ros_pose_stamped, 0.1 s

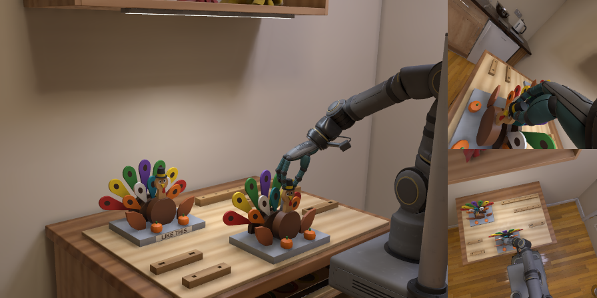R 351 125 1066, 7 9 -99, 50 86 11, 16, tips 11 33 105, 20 63 107, 2 61 108. Base. Camera -518 1116 1464, 74 -64 -23, -65 -76 2
pose: {position: {x: 0.3513, y: 0.1254, z: 1.0665}, orientation: {x: 0.263, y: 0.963, z: 0.051, w: 0.024}}
gripper: {position: 0.0161}
thumb: {thumb_x: 0.0114, thumb_y: 0.0332, thumb_z: 0.1046}
index: {index_x: 0.0198, index_y: 0.0630, index_z: 0.1072}
middle: {middle_x: 0.0021, middle_y: 0.0608, middle_z: 0.1078}
base: {forward: 0.0000, left: 0.0000, turn_left: 0.000}

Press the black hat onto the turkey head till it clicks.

pose: {position: {x: 0.3508, y: 0.1257, z: 1.0670}, orientation: {x: 0.263, y: 0.963, z: 0.051, w: 0.024}}
gripper: {position: 0.0177}
thumb: {thumb_x: 0.0104, thumb_y: 0.0324, thumb_z: 0.1045}
index: {index_x: 0.0198, index_y: 0.0645, index_z: 0.1072}
middle: {middle_x: 0.0021, middle_y: 0.0623, middle_z: 0.1077}
base: {forward: 0.0001, left: 0.0000, turn_left: 0.000}
